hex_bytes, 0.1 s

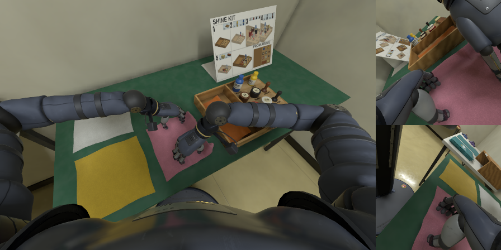R 11 509 180, 5 100 2, -89 5 -45, 60, tips 15 9 124, 21 84 125, 4 84 125, -13 84 121, -27 87 110. L -63 509 332, 4 100 2, -89 5 -46, 60, tips 15 -9 124, 21 -84 125, 4 -84 125, -13 -85 122, -27 -87 109. Base. Head -3 57. Camera 525, 0 84 54, 100 0 0

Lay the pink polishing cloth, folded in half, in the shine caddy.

8007E68068008008005DC8008008008008008008008008008008008008008008007FF7E4802800800800601800800800800800800800800800800800800800800800800800800800800
